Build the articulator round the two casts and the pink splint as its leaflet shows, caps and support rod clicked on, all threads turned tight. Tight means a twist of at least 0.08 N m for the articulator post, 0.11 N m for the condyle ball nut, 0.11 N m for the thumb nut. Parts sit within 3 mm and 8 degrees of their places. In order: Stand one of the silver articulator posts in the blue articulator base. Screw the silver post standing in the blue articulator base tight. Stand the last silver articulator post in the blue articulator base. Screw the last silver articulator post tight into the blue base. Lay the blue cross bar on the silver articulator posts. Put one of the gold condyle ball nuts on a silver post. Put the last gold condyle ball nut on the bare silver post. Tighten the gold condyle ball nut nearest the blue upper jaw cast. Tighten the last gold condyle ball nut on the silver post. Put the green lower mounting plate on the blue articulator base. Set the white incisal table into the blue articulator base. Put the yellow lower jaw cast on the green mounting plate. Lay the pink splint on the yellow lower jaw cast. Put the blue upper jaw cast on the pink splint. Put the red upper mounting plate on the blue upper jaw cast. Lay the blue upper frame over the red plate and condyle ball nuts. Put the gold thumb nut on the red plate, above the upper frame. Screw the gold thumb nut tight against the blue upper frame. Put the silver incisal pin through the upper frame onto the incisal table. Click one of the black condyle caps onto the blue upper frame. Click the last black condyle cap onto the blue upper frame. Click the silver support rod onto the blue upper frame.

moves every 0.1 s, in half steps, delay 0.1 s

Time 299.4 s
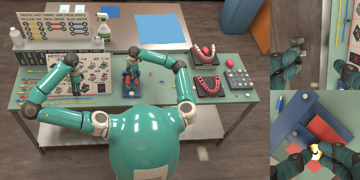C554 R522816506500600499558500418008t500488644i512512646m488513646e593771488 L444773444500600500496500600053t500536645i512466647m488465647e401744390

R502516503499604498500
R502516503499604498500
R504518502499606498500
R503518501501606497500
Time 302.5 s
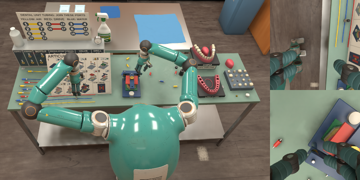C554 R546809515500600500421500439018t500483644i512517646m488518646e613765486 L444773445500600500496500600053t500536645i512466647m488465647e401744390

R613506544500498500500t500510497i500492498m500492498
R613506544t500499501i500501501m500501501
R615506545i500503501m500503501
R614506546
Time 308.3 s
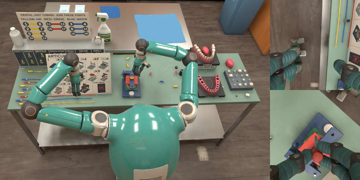C554 R528791494500600500430500429005t500489645i512510646m488512646e600748485 L444773445500600500496500600053t500536645i512466647m488465647e401744390

hold
hold
R500500500500498500500
R500500500
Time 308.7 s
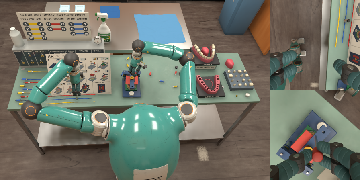C554 R527791493500600500430500429005t500489645i512510646m488512646e599748485 L444773445500600500496500600053t500536645i512466647m488465647e401744390

hold
R499500498
R490508487498500501500
R480516477496500500500
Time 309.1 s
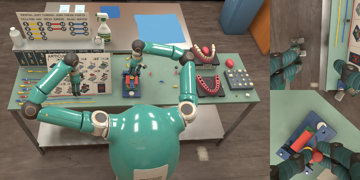C554 R526792491500600499430499428005t500489645i512510646m488512646e599748485 L444773445500600500496500600053t500536645i512466647m488465647e401744390

R482524480496500500500
R490524490
R497516495498500501500
hold
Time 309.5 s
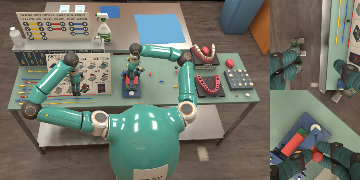C554 R524796489500600497430498428005t500489645i512510646m488512646e597751486 L444773445500600500496500600053t500536645i512466647m488465647e401744390

hold
hold
R501506502
R501512502
R500514500
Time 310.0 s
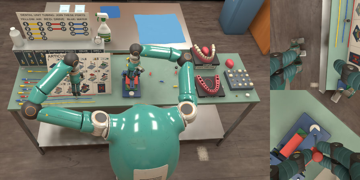C554 R524797489500600497430497428005t500489645i512510646m488512646e597751486 L444773445500600500496500600053t500536645i512466647m488465647e401744390

R500514500
hold
hold
hold
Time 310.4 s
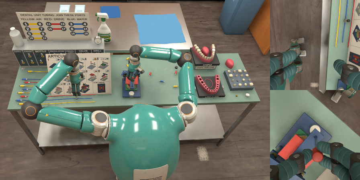C554 R524799489500600497430497428005t500489645i512510646m488512646e597752486 L444773445500600500496500600053t500536645i512466647m488465647e401744390

R500516500
R500534500
R500542500501500502500
R500542500
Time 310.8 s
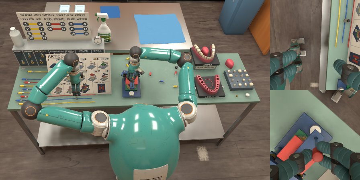C554 R524805489499600497430497428005t500489645i512510646m488512646e598755487 L444773445500600500496500600053t500536645i512466647m488465647e401744390

R500542500
R500540500
R502538499501500502500
R502536499
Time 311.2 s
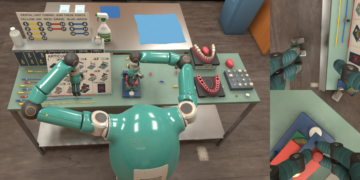C554 R524814489498600498430497428005t500489645i512510646m488512646e599760488 L444773445500600500496500600053t500536645i512466647m488465647e401744390

R500522500
hold
hold
hold
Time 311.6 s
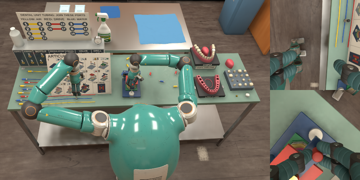C554 R524817489498600498430497428005t500489645i512510646m488512646e599762488 L444773445500600500496500600053t500536645i512466647m488465647e401744390

hold
hold
R500502500
R500504500
hold
Rt500506498i500494498
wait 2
Rt500503499i500497499m500497499
Rt500501500i500501500m500500501
Rt500499500i500502500m500502500
Rt500497500i500503500m500503500
Rt500496499i500504500m500504499
R500498500t500491500i500509500m500508500
